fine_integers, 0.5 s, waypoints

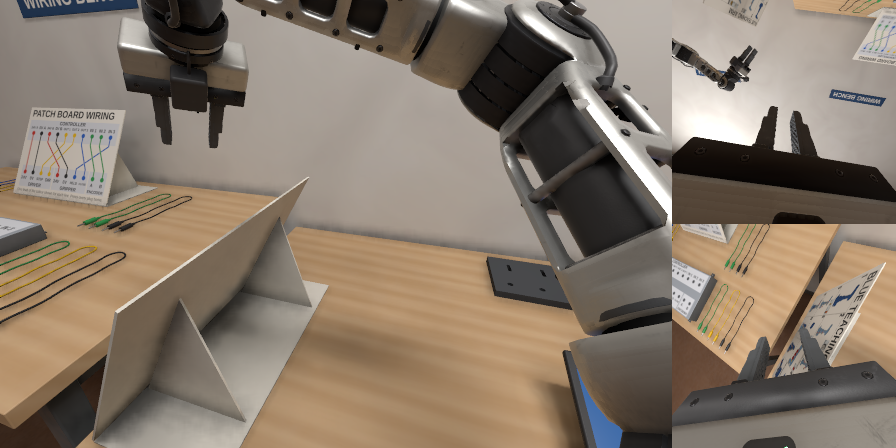R 547 -127 378, 63 1 -78, -19 -97 -16, 43. L 444 388 419, 49 -87 5, 86 49 11, 19. Base. Head -35 25. Camera 116 -53 436, 74 -52 -42, -57 -82 0
54737,-12711,37774,-28598,3537,-10057,4278,44372,38769,41853,8632,13123,-7562,1918,0,0,0,-6109,4370

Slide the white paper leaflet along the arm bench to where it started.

54756,-12602,37798,-28615,3543,-10058,4278,44347,38815,41848,8618,13127,-7548,1918,-1,0,-1375,-6125,4370
